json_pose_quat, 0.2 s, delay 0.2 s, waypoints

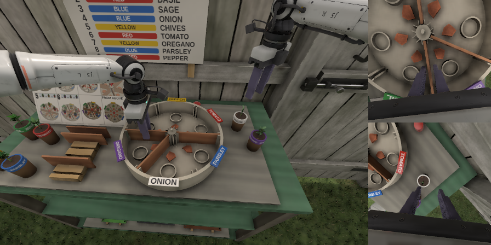R 594 -309 200, 0 0 -100, 49 -87 0, 49. L 535 102 77, 0 0 -100, -99 15 0, 22. Base. Head -5 46. Camera 150 -7 524, 69 -6 -72, -9 -100 0
{"right": {"position": [0.594, -0.309, 0.200], "rotation": [0.000, 0.967, 0.256, -0.002], "gripper": 0.049}, "left": {"position": [0.535, 0.102, 0.077], "rotation": [0.001, -0.652, 0.758, 0.000], "gripper": 0.022}, "base": [0.000, 0.000, 0.000], "head": [-0.088, 0.803]}

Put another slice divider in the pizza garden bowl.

{"right": {"position": [0.594, -0.308, 0.200], "rotation": [0.001, 0.966, 0.257, -0.003]}, "left": {"position": [0.536, 0.123, 0.124], "rotation": [0.001, -0.656, 0.755, -0.001]}, "head": [-0.084, 0.800]}
